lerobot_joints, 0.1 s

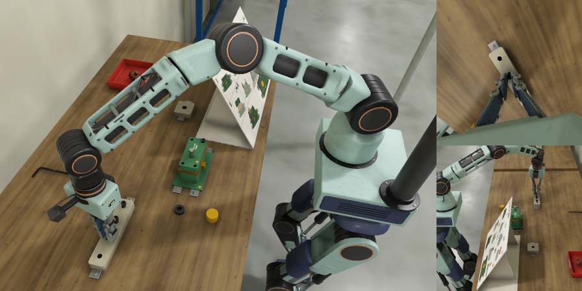R joints -15 59 30 64 -28 63 -29, 582 325 55, 0 1 -100, 96 -27 0, 11. Torso joints 409. Base. Camera 254 703 822, 12 -68 -72, -98 -21 3
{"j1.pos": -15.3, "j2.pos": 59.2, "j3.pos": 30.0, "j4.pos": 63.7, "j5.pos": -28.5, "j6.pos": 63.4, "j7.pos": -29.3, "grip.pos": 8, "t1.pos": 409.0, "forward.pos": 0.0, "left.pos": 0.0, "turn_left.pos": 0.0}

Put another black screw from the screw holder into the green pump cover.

{"j1.pos": -15.3, "j2.pos": 57.9, "j3.pos": 30.1, "j4.pos": 63.5, "j5.pos": -27.8, "j6.pos": 64.8, "j7.pos": -28.7, "grip.pos": 0, "t1.pos": 409.0, "forward.pos": -0.1, "left.pos": -0.2, "turn_left.pos": 0.0}
